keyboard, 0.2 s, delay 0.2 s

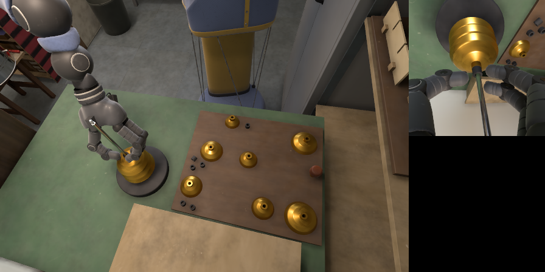R -274 542 234, 13 88 -45, 99 -15 -1, 25, tips 0 -25 159, 15 23 160, -15 22 160. Base. Camera 1624, -9 88 47, 99 10 0

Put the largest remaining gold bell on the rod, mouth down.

> d9 r5 w32 x1
